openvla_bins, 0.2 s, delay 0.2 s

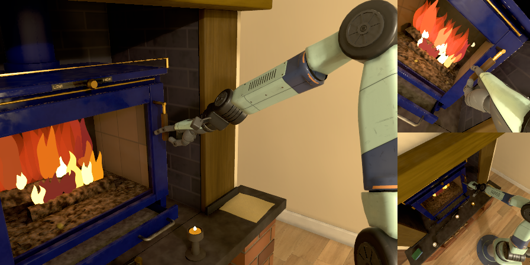R -56 61 997, -23 85 47, -76 -46 46, 0, tips 26 84 87, 28 144 96, 5 40 64, -9 37 58, -21 38 55. Camera 1332, -1 -95 -30

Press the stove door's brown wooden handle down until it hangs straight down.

128 128 128 128 129 128 0 128 128 128 125 126 132 128 128 128 128 128 128 128 128 128
